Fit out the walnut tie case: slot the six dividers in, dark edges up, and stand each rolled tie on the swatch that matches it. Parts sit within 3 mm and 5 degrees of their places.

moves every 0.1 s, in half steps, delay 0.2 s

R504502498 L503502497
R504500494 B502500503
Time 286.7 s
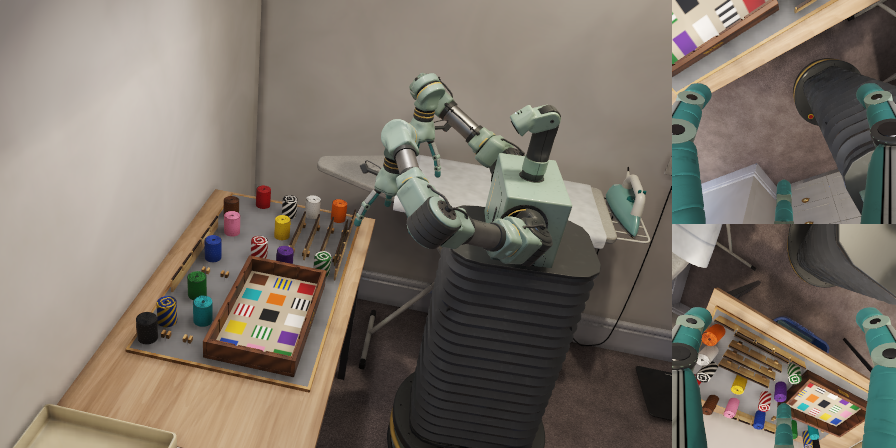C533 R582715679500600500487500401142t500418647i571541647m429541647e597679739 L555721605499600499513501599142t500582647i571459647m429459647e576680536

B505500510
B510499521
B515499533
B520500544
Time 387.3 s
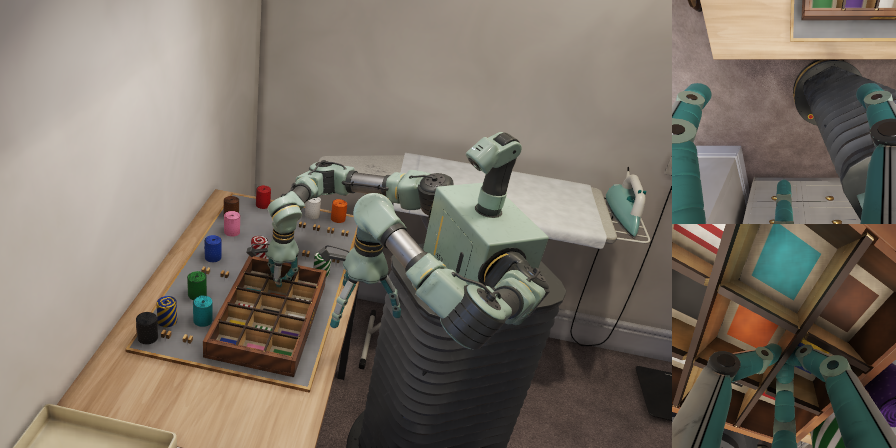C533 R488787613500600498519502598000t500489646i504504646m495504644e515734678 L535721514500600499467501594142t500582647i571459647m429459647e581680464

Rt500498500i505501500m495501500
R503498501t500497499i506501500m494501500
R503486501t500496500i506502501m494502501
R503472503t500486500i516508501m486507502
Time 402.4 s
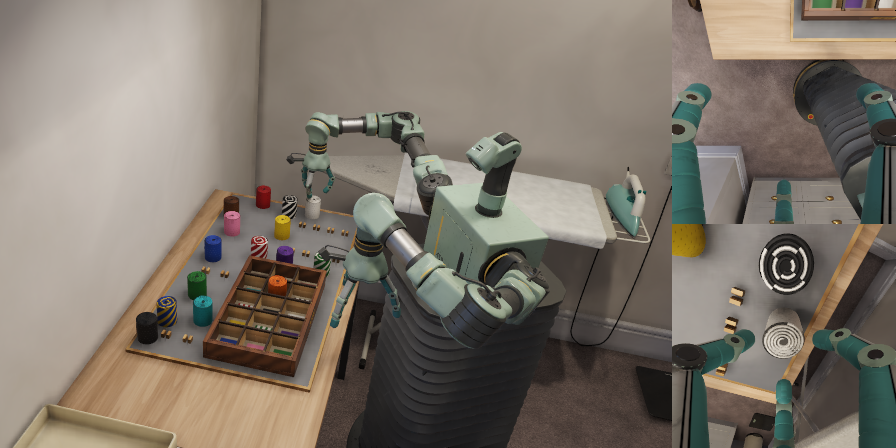C533 R508773725500600500534500594064t500460647i534520647m466520647e578707725 L535721514500600499467501594142t500582647i571459647m429459647e581680464

R502496499
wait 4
R503496497
Re498510501
hold
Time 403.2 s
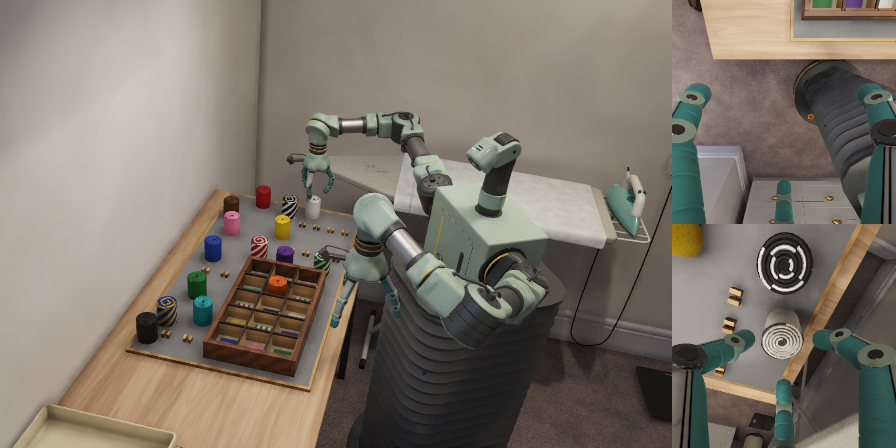C533 R508773725500600500534500594064t500460647i534520647m466520647e578707725 L535721514500600499467501594142t500582647i571459647m429459647e581680464

hold
hold
hold
R503502497
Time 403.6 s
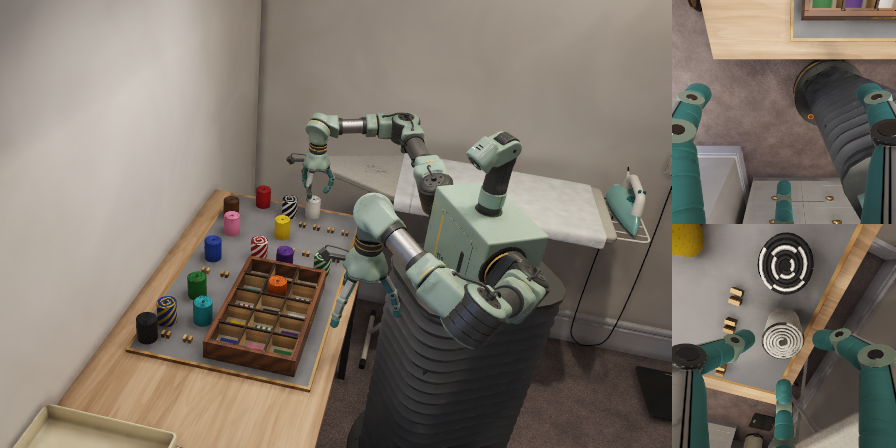C533 R508773725500600500534500594064t500460647i534520647m466520647e578708725 L535721514500600499467501594142t500582647i571459647m429459647e581680464

R503510497501502502500
R505522496
R505534496
R504542498
R504544498
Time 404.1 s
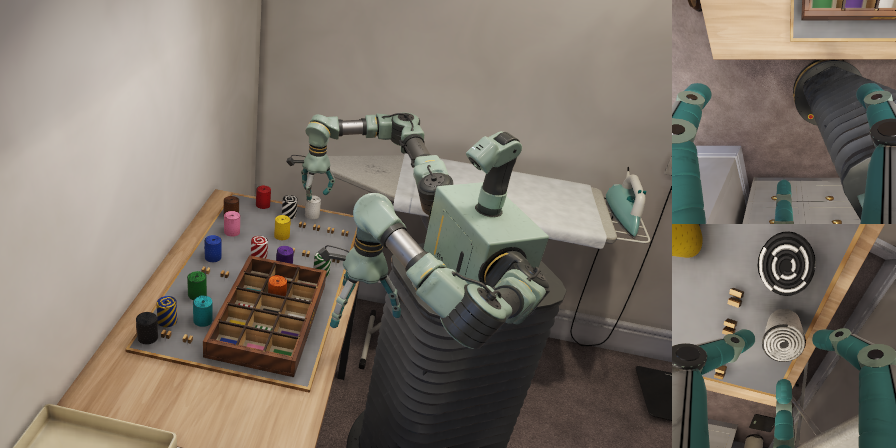C533 R508775724500600500535500594064t500460647i534520647m466520647e578708725 L535721514500600499467501594142t500582647i571459647m429459647e581680464

R502536499
R502524499
hold
R504502498
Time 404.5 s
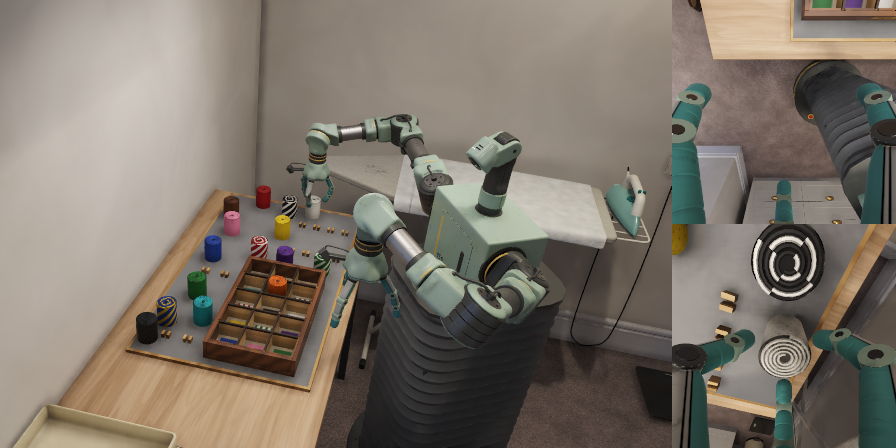C533 R508782724500600500535500594064t500460647i534520647m466520647e577709725 L535721514500600499467501594142t500582647i571459647m429459647e581680464

R504498498
hold
hold
Rt500505500i496498500m504498500
Rt500512500i490494500m511494500
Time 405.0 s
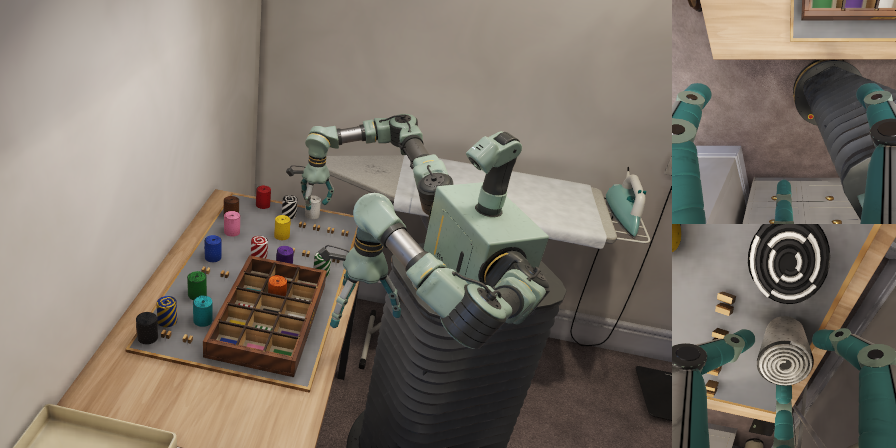C533 R508784724500600500535500594064t500460647i534520647m466520647e577710725 L535721514500600499467501594142t500582647i571459647m429459647e581680464

Rt500512500i490494500
Rt500513500i490494500m511494500
Rt500502499i497498499m504498499
R502494499t500506497i492495496m508494496
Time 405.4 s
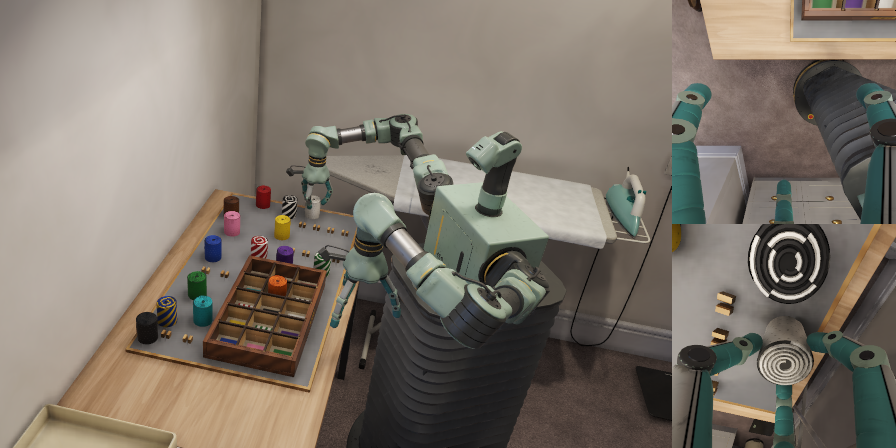C533 R508784724500600500535500594050t500468648i529517647m471517648e577710725 L535721514500600499467501594142t500582647i571459647m429459647e581680464

R502486499t500509495i487492494m513491493
R502472499t500511496
R504452498m513493495
R502436495i487494496
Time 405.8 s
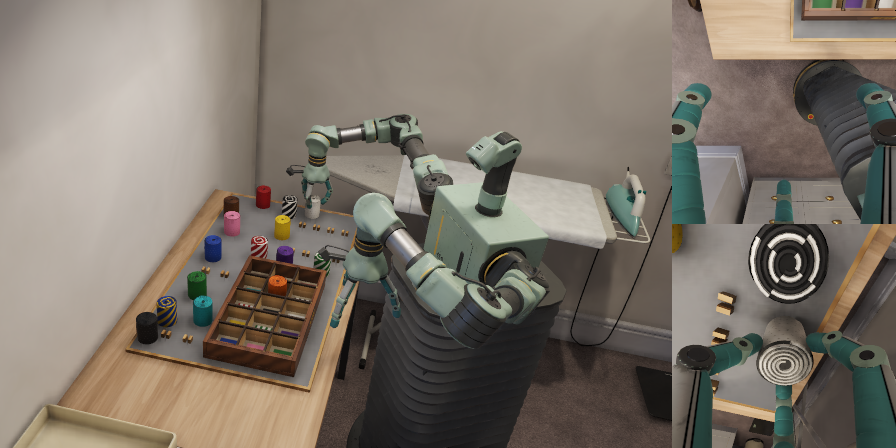C533 R508783724500600500535500594048t500468647i528516646m472516647e577709725 L535721514500600499467501594142t500582647i571459647m429459647e581680464

R502424486t500510497
R500422471
R500434447e490498498
R499448421e479508497
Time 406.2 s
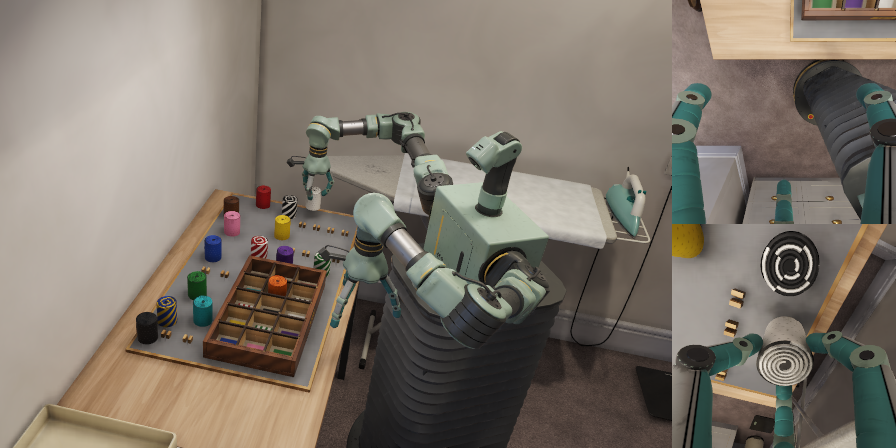C533 R508773723499600500535500594048t500468647i528516646m472516646e578708725 L535721514500600499467501594142t500582647i571459647m429459647e581680464

R497466393
R497476374499500498500
R496486363
R497488358
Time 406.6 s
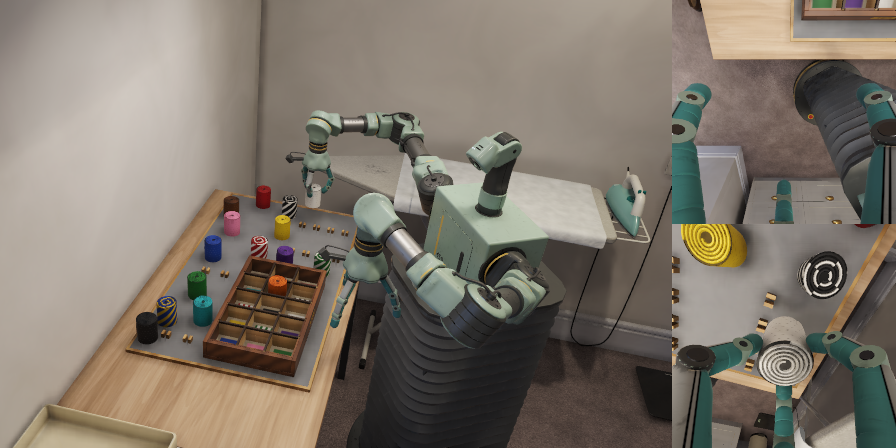C533 R507765710500600500535500594048t500468647i528516646m472516646e577708725 L535721514500600499467501594142t500582647i571459647m429459647e581680464

R497490358
R497488358
R497488358
R497488358
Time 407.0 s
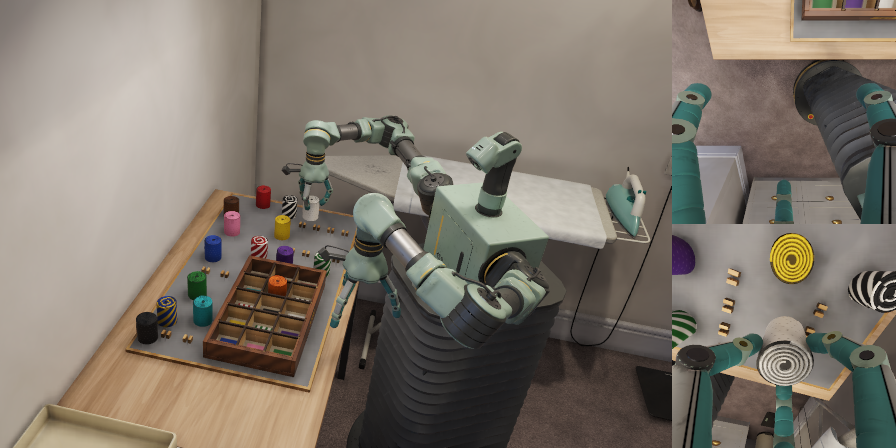C533 R506763686500600500535499594048t500468647i528516646m472516646e567711723 L535721514500600499467501594142t500582647i571459647m429459647e581680464

R497488358
R497488358
R497488358e385528423
R497488358
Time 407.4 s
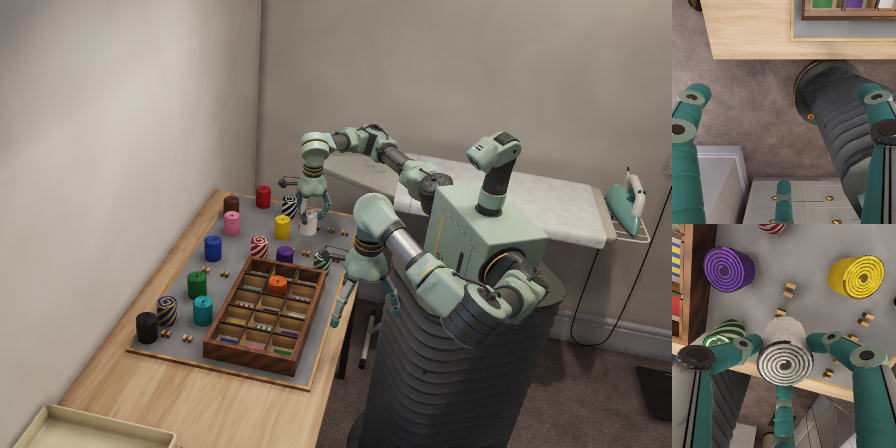C533 R505762663500600500535500594048t500468647i528516646m472516646e551717716 L535721514500600499467501594142t500582647i571459647m429459647e581680464

R497488358
R497488358
R497490358
R497490358e409498379
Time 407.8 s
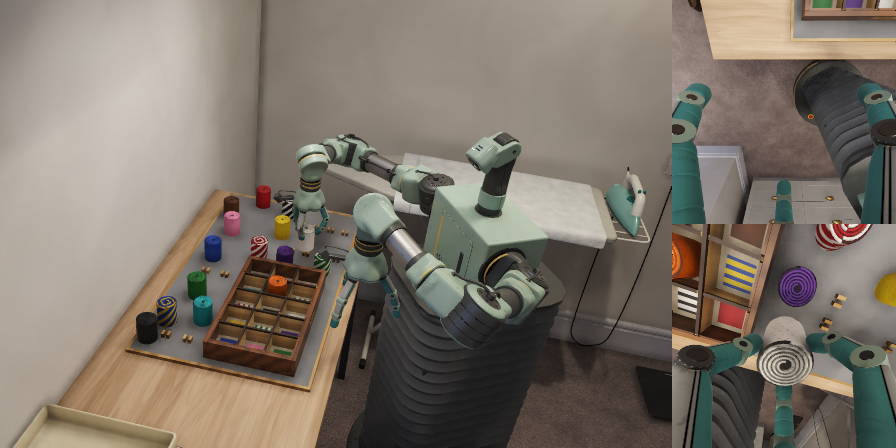C533 R503761639501600500535499594048t500468647i528516646m472516646e532721703 L535721514500600499467501594142t500582647i571459647m429459647e581680464

R497488358e419482377
R497488358
R497488360
R498492362
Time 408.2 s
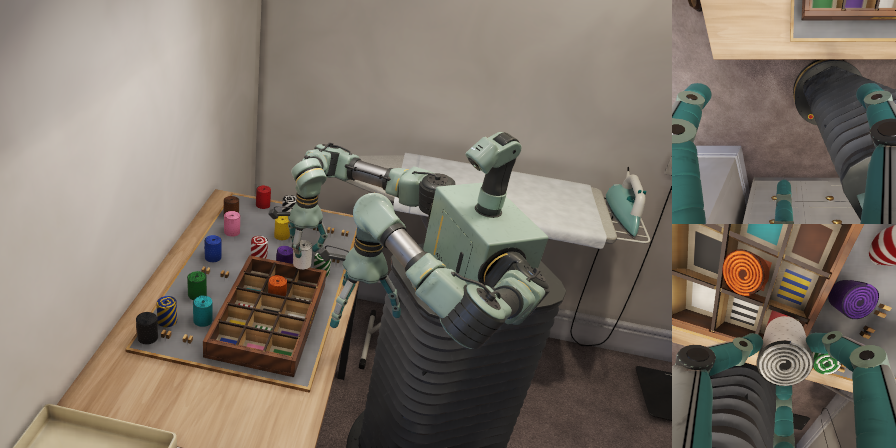C533 R502759615501600501535499594048t500468647i528516646m472516646e516722683 L535721514500600499467501594142t500582647i571459647m429459647e581680464

R498496371e458484376 Le499502503
R497502384
R498514410
R499524436
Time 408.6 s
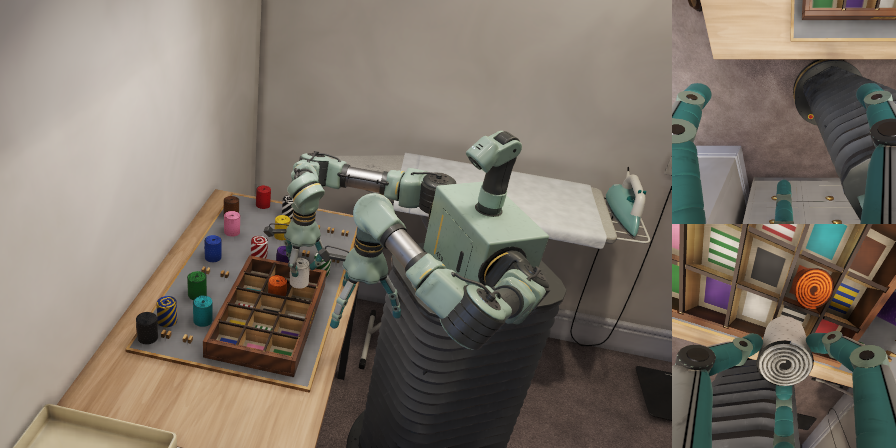C533 R501758592501600501535499594048t500468647i528516646m472516646e507719662 L535721514500600499467501594142t500582647i571459647m429459647e581680464

R501532464
R501534484
R502526495
R502518499
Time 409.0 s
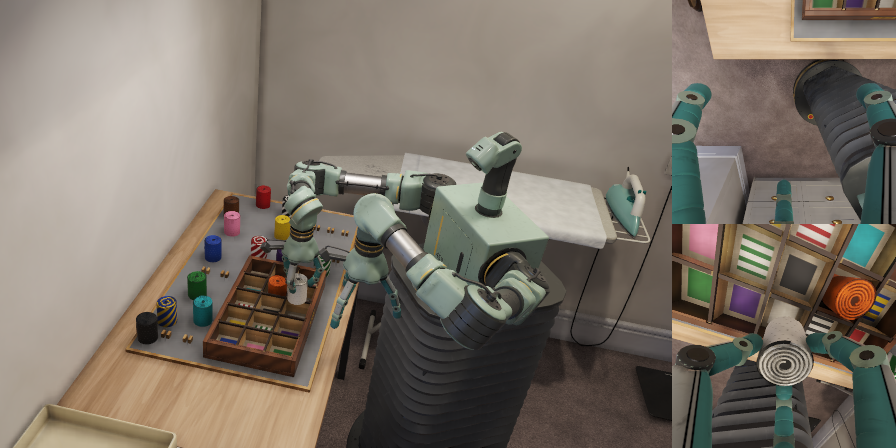C533 R501763581501600501535499594048t500468647i528516646m472516646e504720650 L535721514500600499467501594142t500582647i571459647m429459647e581680464

hold
hold
hold
hold
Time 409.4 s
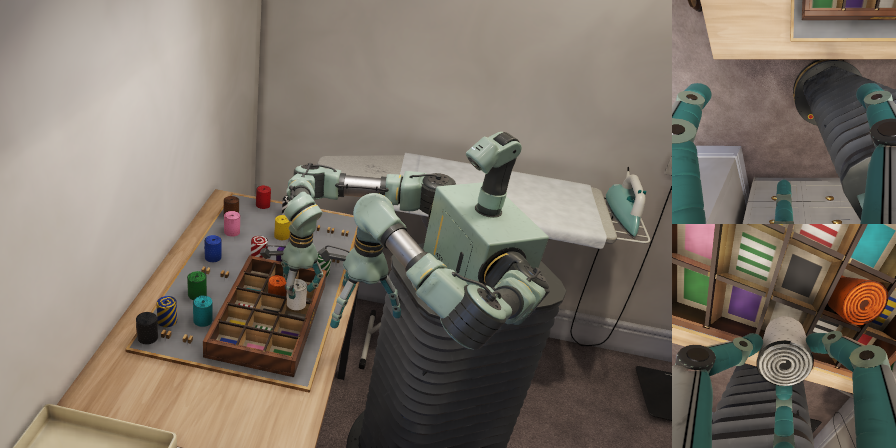C533 R501766581501600500535500594048t500468647i528516646m472516646e504723649 L535721514500600499467501594142t500582647i571459647m429459647e581680464

hold
hold
R503498505
hold
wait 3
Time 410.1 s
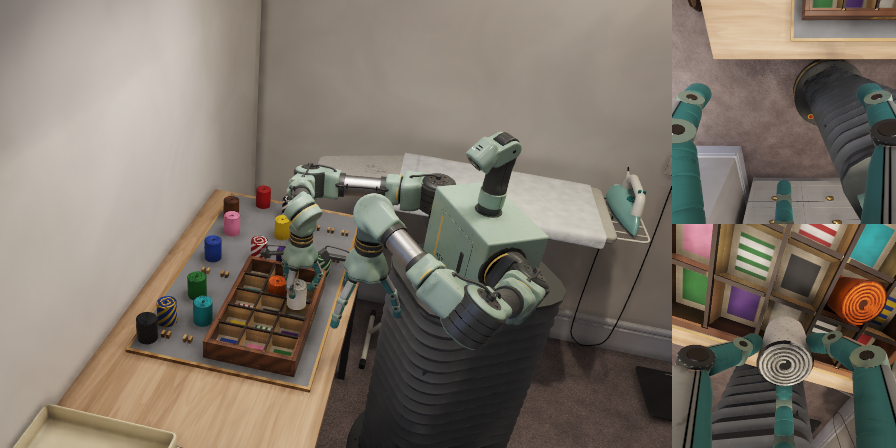C533 R501766581500600500535500594048t500468647i528516646m472516646e504723650 L535721514500600499467501594142t500582647i571459647m429459647e581680464

R501498502
R501502502501500502500
R502508499
R504514498
R504526498501500502500
R503536501
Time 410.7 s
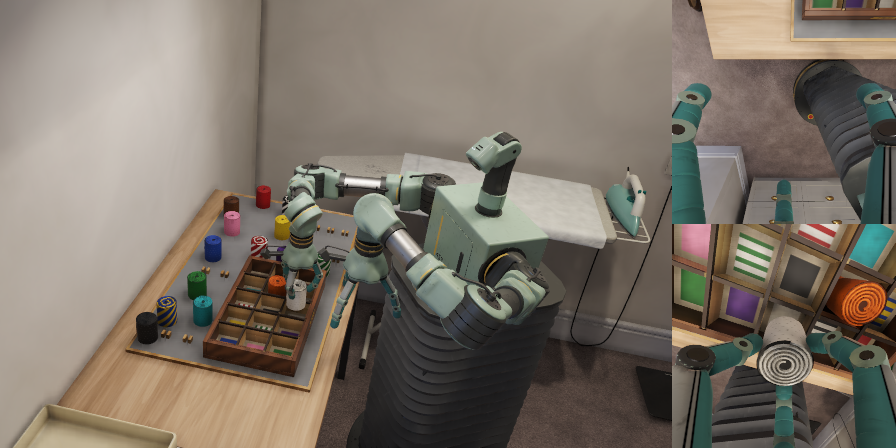C533 R501767581500600500535500594048t500468647i528516646m472516646e504723650 L535721514500600499467501594142t500582647i571459647m429459647e581680464

R503546501
R501548502
R503546501
R501540502
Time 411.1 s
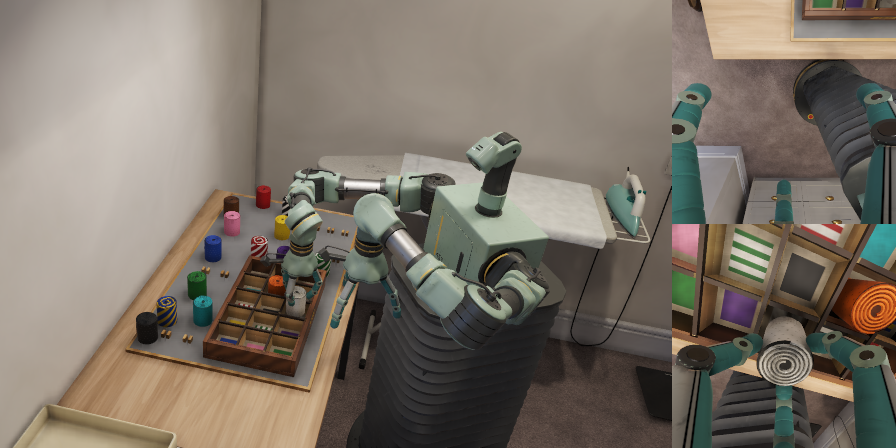C533 R501774581499600501535500594048t500468647i528516646m472516646e504726650 L535721514500600499467501594142t500582647i571459647m429459647e581680464

R503530501i486494495m512492496
R501518502
hold
hold
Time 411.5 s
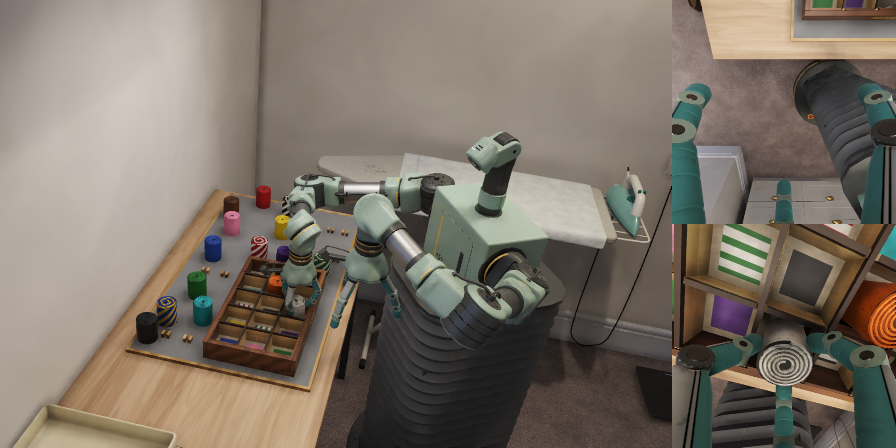C533 R501781581499600501535499594048t500468647i528516646m472516646e505731650 L535721514500600499467501594142t500582647i571459647m429459647e581680464

hold
R503500501500502500500t500505498i493497498m507497498
Rt500501500i500500501m501500500
Rt500498500i501501500m499501500
R503496501t500497500i502501500m498501500
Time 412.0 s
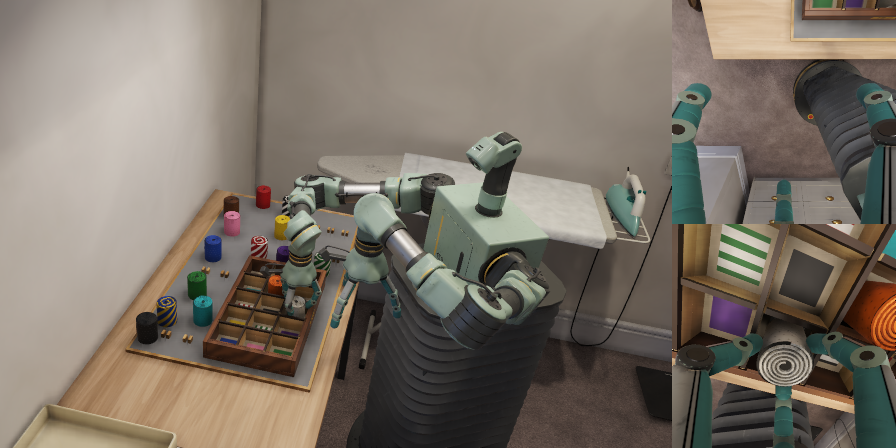C533 R501781581499600501535500594049t500468646i528517646m471516646e505732650 L535721514500600499467501594142t500582647i571459647m429459647e581680464

R503488501t500496500i503502499m497501500e499504494
R503476501t500494500i505503500m495503500e497492495
R503460505i504502500e497482497
R506450513500502500500
R511448533500508500500m499501500
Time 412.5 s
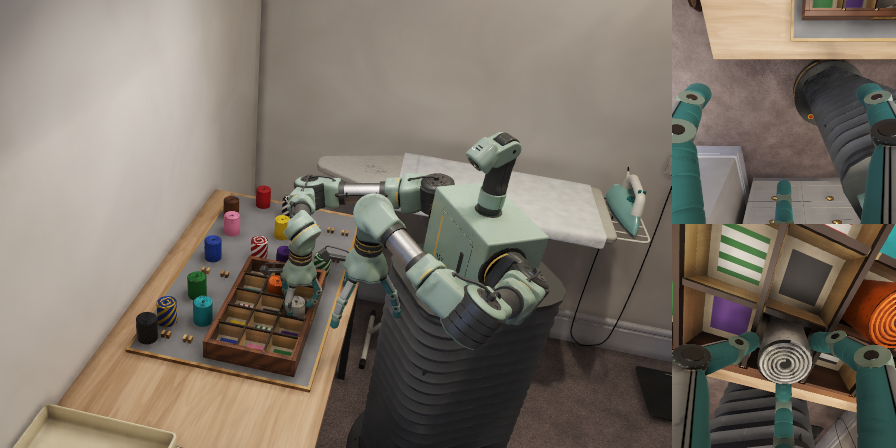C533 R501780581499600501536500593057t500463647i531519646m468518647e505732650 L535721514500600499467501594142t500582647i571459647m429459647e581680464

R518452553500516500500i501500500
R523466580500524500500
R529478601499530498500
R533490615499534498500
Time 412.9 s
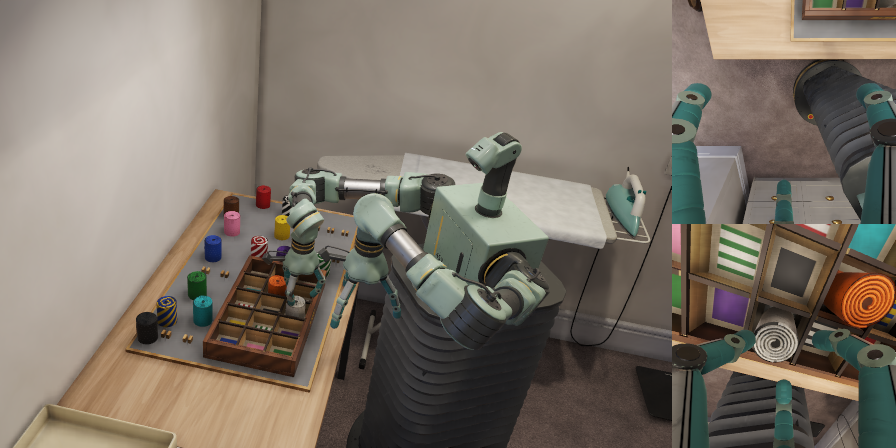C533 R502772585499600501539500592063t500460647i534520647m465520647e505727654 L535721514500600499467501594142t500582647i571459647m429459647e581680464

R536496622499538498500
R536498622500538500500
R536498622500538500500
R536498622502538499500
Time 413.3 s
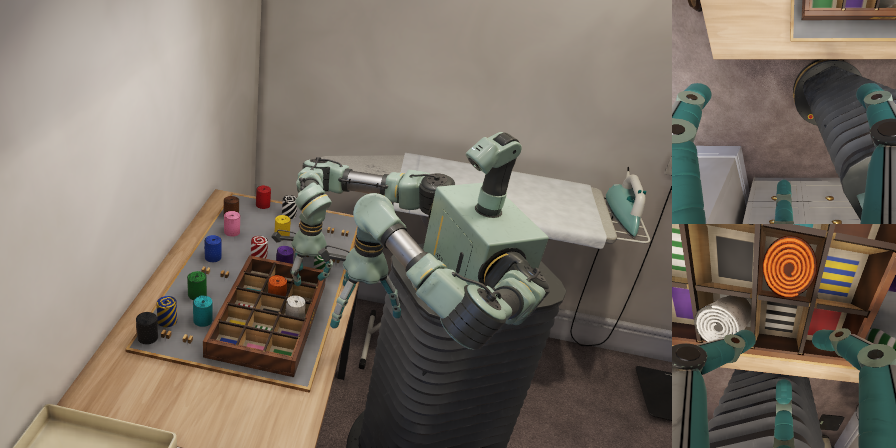C533 R507770603500600500556500583063t500460647i534520647m465520647e511727671 L535721514500600499467501594142t500582647i571459647m429459647e581680464

R536498622501536497500e580502611
R534500612502534499500
R531504600500530500500
R523508578500524500500
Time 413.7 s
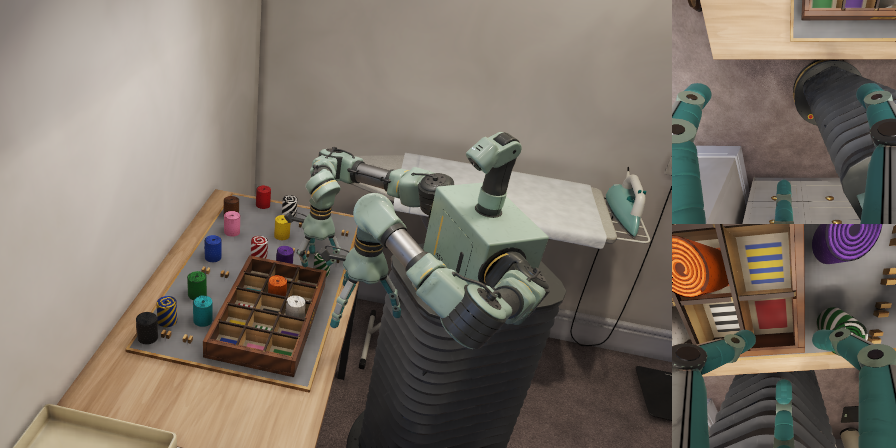C533 R513770624500600500573500569063t500460647i534520647m465520647e523728691 L535721514500600499467501594142t500582647i571459647m429459647e581680464

R517512556500518500500
R512510530
R506508513
hold
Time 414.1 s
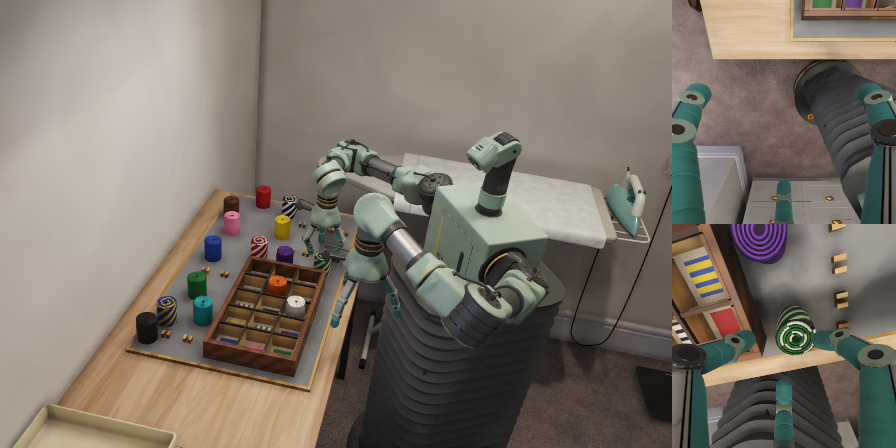C533 R517771639500600500582500557063t500460647i534520647m465520647e536727705 L535721514500600499467501594142t500582647i571459647m429459647e581680464

hold
hold
hold
hold
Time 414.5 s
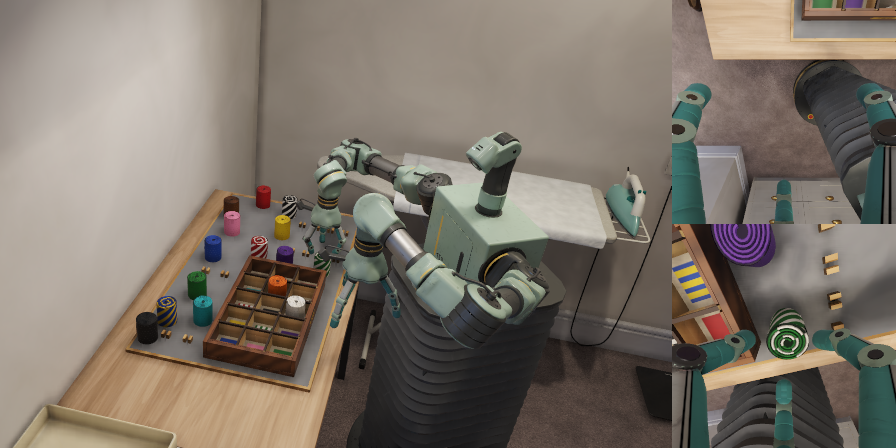C533 R517773640500600500583500555063t500460647i534520647m465520647e537726706 L535721514500600499467501594142t500582647i571459647m429459647e581680464

hold
R504498498
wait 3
R504502498
R504508500
R505522502500502500500
R506534504
R505542502
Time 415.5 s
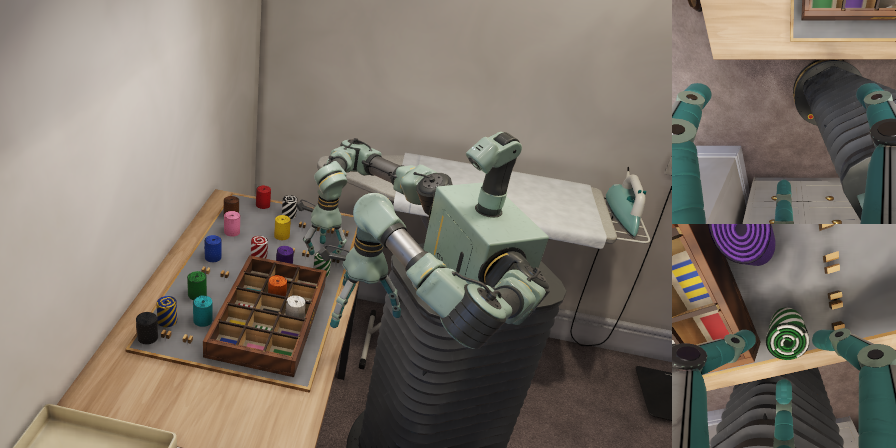C533 R518774640500600500583500555063t500460647i534520647m465520647e537727706 L535721514500600499467501594142t500582647i571459647m429459647e581680464

R505544502
R504536500
R502524499
R502512499
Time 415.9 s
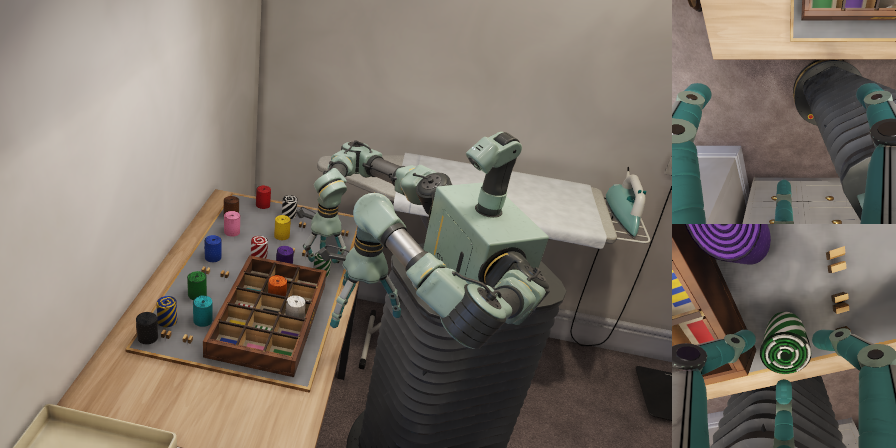C533 R518781641500600500584500555063t500460647i534520647m465520647e539729707 L535721514500600499467501594142t500582647i571459647m429459647e581680464

hold
hold
hold
Rt500504500i497498500m504498500
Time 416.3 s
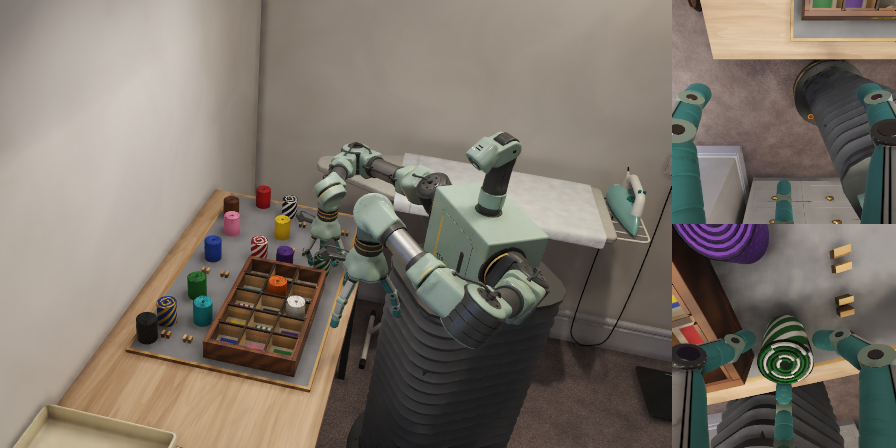C533 R518784641500600500584500555063t500460647i534520647m465520647e540730707 L535721514500600499467501594142t500582647i571459647m429459647e581680464

Rt500512500i490494500m510494500
Rt500512500i490494500m510494500
Rt500512500i490494500m511494500
Rt500502499i497498499m503499499
R502494499t500505497i492495496m507496496
R502486499t500509495i487492494m512492494
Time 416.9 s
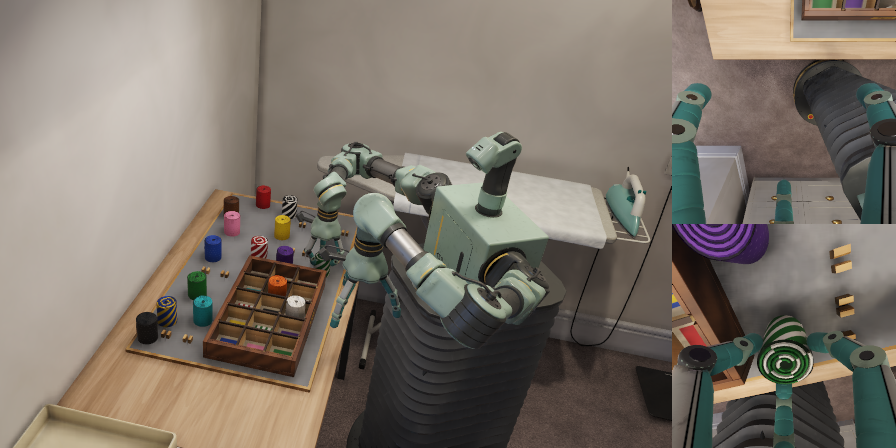C533 R518784641500600500584500555050t500468648i529517648m471517648e540730708 L535721514500600499467501594142t500582647i571459647m429459647e581680464

R502474499t500511496i486492495m513492495
R502454499i487492496m512493496
R504434498t500510497
R504416498
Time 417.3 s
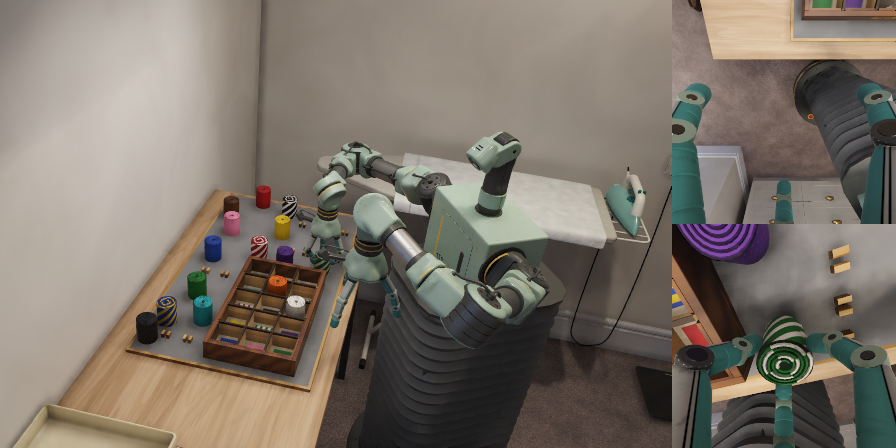C533 R518782641500600500584500555049t500468646i528517646m472516646e539730707 L535721514500600499467501594142t500582647i571459647m429459647e581680464

R503408497
R497410488
R488418475
R477436449
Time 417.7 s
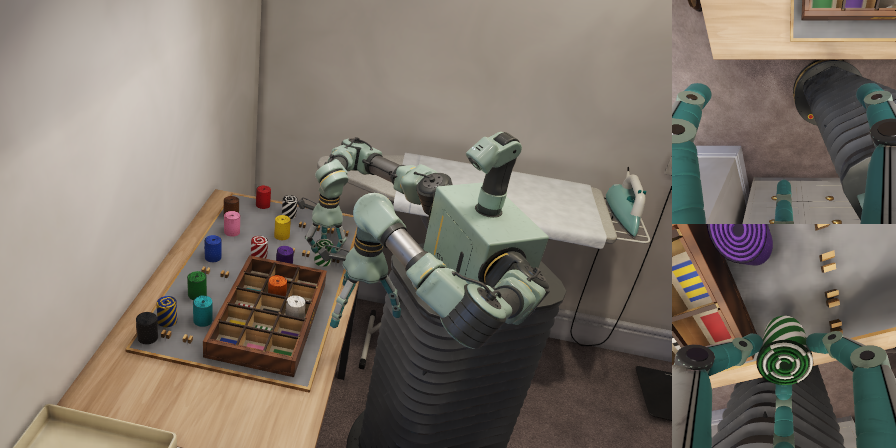C533 R518770641500600500584500555049t500468646i528517647m472516646e538725707 L535721514500600499467501594142t500582647i571459647m429459647e581680464

R465454428
R453474403
R446486388e414488394
R442492379
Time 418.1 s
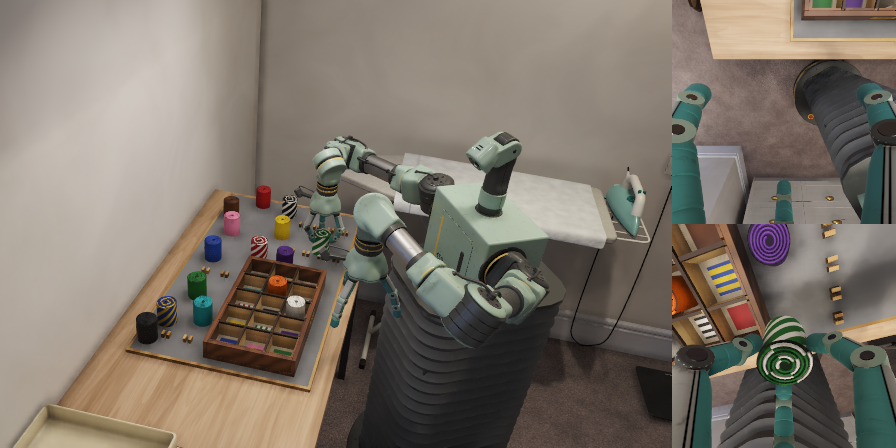C533 R515759634500600500584500555048t500468646i528517647m472516646e529722699 L535721514500600499467501594142t500582647i571459647m429459647e581680464

R440494375
R440496375e436478380
R439498376
R439498376
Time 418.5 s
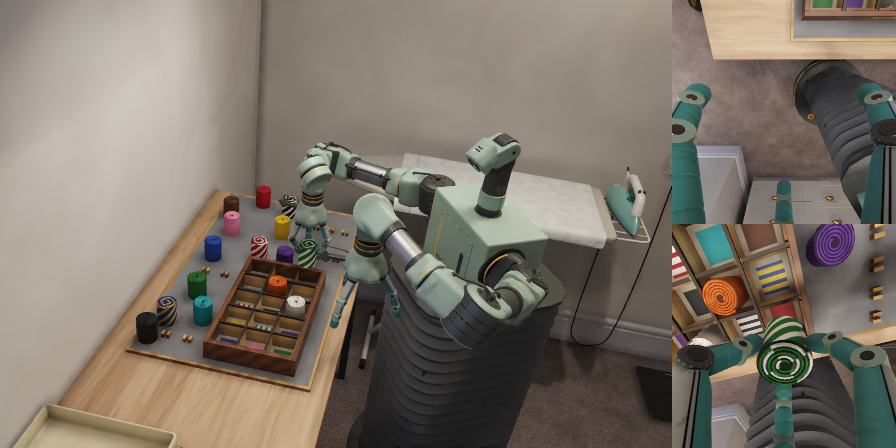C533 R504757615501600500584499555048t500468646i528517647m472516646e515720681 L535721514500600499467501594142t500582647i571459647m429459647e581680465

R439496376
R439496376i488491495
R439498378
R445502386
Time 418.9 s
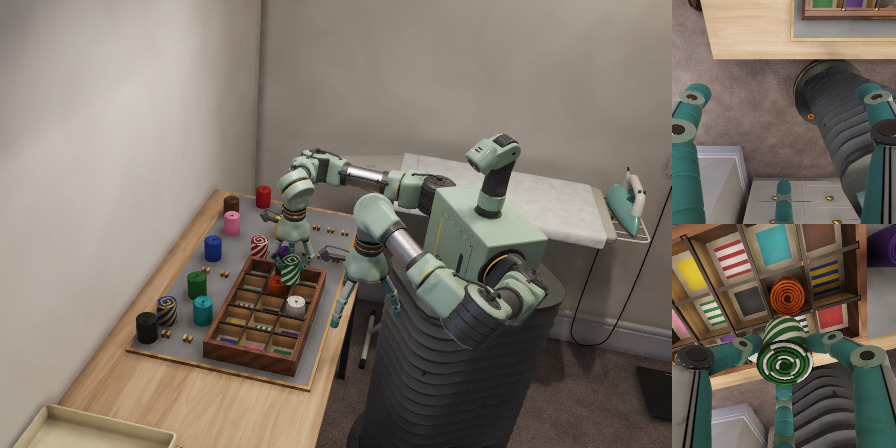C533 R494757594501600500584499555048t500468646i528517647m472516646e506717660 L535721514500600499467501594142t500582647i571459647m429459647e581680465

R451508399
R462520423
R472530445
R486536469
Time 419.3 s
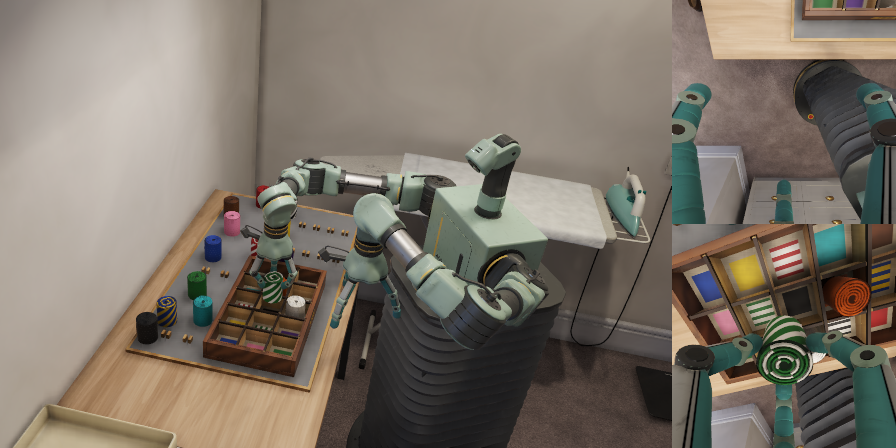C533 R484758574501600500584499555048t500468646i528516646m472516646e503714640 L535721514500600499467501594142t500582647i571459647m429459647e582680465

R493536485
R499526498
R501516502
hold
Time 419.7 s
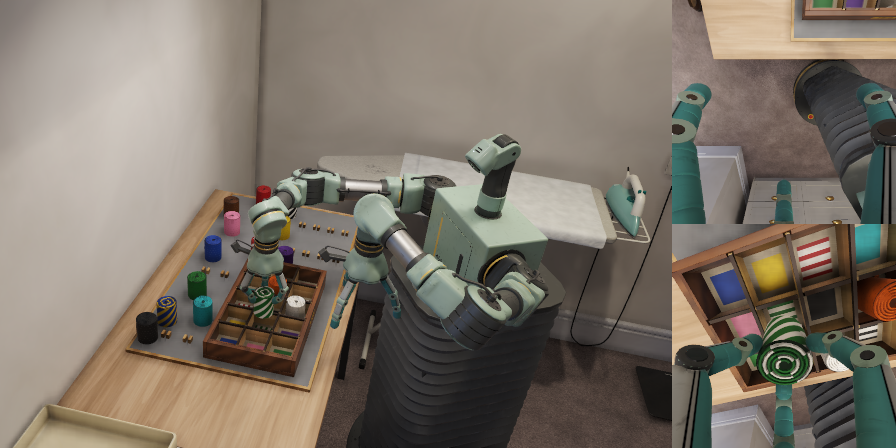C533 R480764567501600500584499555048t500468646i528516646m472516646e503717632 L535721514500600499467501594142t500582647i571459647m429459647e582680465

R503500501
hold
hold
hold
hold
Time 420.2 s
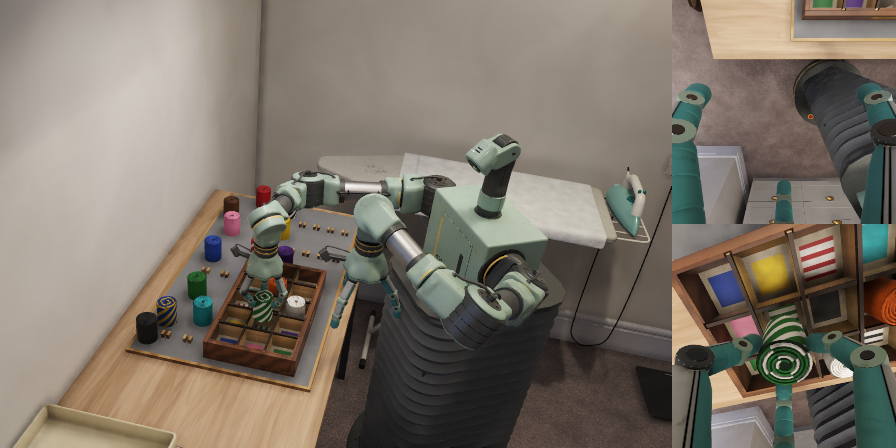C533 R479766567500600500584500555048t500468646i528516646m472516646e503719632 L535721514500600499467501594142t500582647i571459647m429459647e582680465

R502496504
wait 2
R503500503
R503502503
R503508503
R502514504502500499500
R503526503e502526490
R503536503
